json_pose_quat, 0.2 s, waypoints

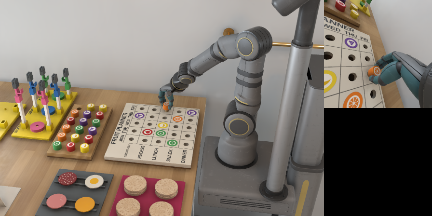R 338 -213 49, 0 0 -100, 70 -71 0, 23, tips 13 22 104, 20 58 105, 5 58 105. Base. Camera 122 1179 984, 14 -82 -56, -99 -16 -1
{"arm": {"position": [0.338, -0.213, 0.049], "rotation": [0.001, -0.924, -0.381, 0.001], "gripper": 0.023, "thumb": [0.013, 0.022, 0.104], "index": [0.020, 0.058, 0.105], "middle": [0.005, 0.058, 0.105]}, "base": [0.000, 0.000, 0.000]}

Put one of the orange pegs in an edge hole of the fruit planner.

{"arm": {"position": [0.338, -0.213, 0.037], "gripper": 0.009, "thumb": [0.014, 0.033, 0.101], "index": [0.019, 0.052, 0.104], "middle": [0.005, 0.052, 0.103]}}
